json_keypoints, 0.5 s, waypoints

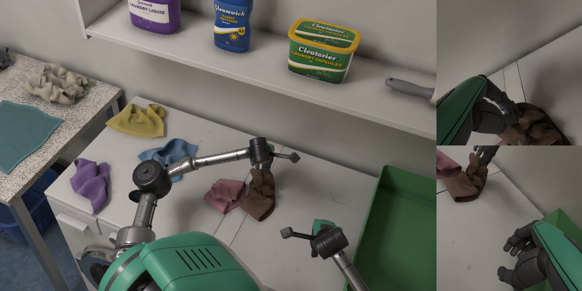R 507 -79 976, 0 1 -100, 89 46 1, 26, tips 15 26 124, 21 67 125, 4 67 125, -12 68 121, -28 70 109. L 663 212 945, 1 -1 -100, -88 -48 0, 0, tips 16 -40 125, 23 -51 126, 8 -51 127, -12 -47 121, -28 -49 109. Base. Camera -160 -311 2066, 52 46 -72, 67 -74 0
{"right": {"points": [506.8, -79.7, 1095.9, 486.6, -89.7, 975.7, 527.7, -68.5, 976.0], "thumb": [15.2, 26.0, 124.1], "index": [21.0, 67.1, 125.3], "middle": [3.9, 67.3, 125.1], "ring": [-12.3, 67.5, 121.5], "little": [-27.7, 70.1, 109.3]}, "left": {"points": [662.3, 212.6, 1065.4, 654.2, 207.1, 945.4, 671.7, 216.7, 945.4], "thumb": [16.3, -39.9, 124.7], "index": [22.9, -50.6, 125.8], "middle": [7.9, -51.0, 126.7], "ring": [-12.2, -46.7, 121.1], "little": [-28.0, -49.4, 109.2]}, "base": [0.0, 0.0, 0.000]}

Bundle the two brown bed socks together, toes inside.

{"right": {"points": [507.2, -79.9, 1095.5, 487.0, -89.8, 975.3, 528.0, -68.7, 975.6], "thumb": [15.2, 26.1, 124.2], "index": [21.1, 67.8, 125.4], "ring": [-12.4, 67.2, 121.5], "little": [-27.2, 69.8, 109.6]}, "left": {"points": [620.7, 183.2, 1067.4, 611.8, 178.9, 947.4, 630.2, 186.6, 947.4], "thumb": [20.4, -79.6, 102.6], "index": [17.9, -26.8, 113.7], "middle": [4.7, -37.9, 119.4], "ring": [-12.2, -47.1, 121.1], "little": [-27.9, -50.2, 109.2]}, "base": [0.2, -0.1, 0.000]}
